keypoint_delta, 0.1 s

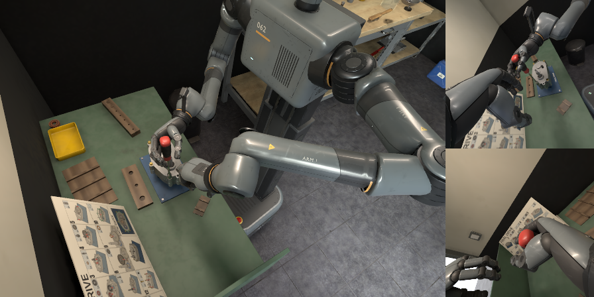R -87 658 417, 28 0 -96, -92 28 -27, 28, tips 17 24 124, 25 69 125, 6 69 125, -15 69 121. L 3 642 326, -1 100 0, 79 1 -62, 58, tips 16 -9 124, 27 -84 125, 6 -84 125, -13 -40 67. Base. Camera 1807, 8 82 57, 99 -10 0

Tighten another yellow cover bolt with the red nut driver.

R478501491562500544566500514t500500500i500500500m500500500r500501500 L499500500503500498496500503t500500500i501500500m500500500r500500500 B500500500
